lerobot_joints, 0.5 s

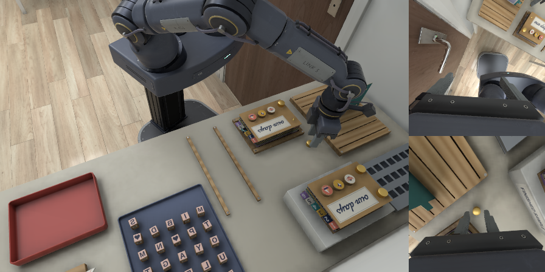R joints -12 69 11 62 -33 61 -1, 588 -18 37, 0 0 -100, 61 -80 0, 33. L joints 3 -17 10 109 -17 90 7, 273 270 355, 0 0 -100, 0 -100 0, 110. Torso joints 502. Base. Camera 677 -570 668, -41 42 -81, 71 70 1
{"right_j1.pos": -12.4, "right_j2.pos": 68.5, "right_j3.pos": 10.5, "right_j4.pos": 61.7, "right_j5.pos": -33.4, "right_j6.pos": 61.2, "right_j7.pos": -1.2, "right_grip.pos": 30, "left_j1.pos": 3.3, "left_j2.pos": -17.1, "left_j3.pos": 10.4, "left_j4.pos": 109.0, "left_j5.pos": -16.8, "left_j6.pos": 90.2, "left_j7.pos": 6.9, "left_grip.pos": 100, "t1.pos": 501.7, "forward.pos": 0.0, "left.pos": 0.0, "turn_left.pos": 0.0}

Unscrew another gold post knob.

{"right_j1.pos": -17.3, "right_j2.pos": 60.8, "right_j3.pos": 6.2, "right_j4.pos": 69.6, "right_j5.pos": -27.7, "right_j6.pos": 60.5, "right_j7.pos": 30.1, "right_grip.pos": 30, "left_j1.pos": 3.3, "left_j2.pos": -17.1, "left_j3.pos": 10.4, "left_j4.pos": 109.0, "left_j5.pos": -16.8, "left_j6.pos": 90.2, "left_j7.pos": 6.9, "left_grip.pos": 100, "t1.pos": 501.7, "forward.pos": -0.2, "left.pos": 0.0, "turn_left.pos": 0.0}
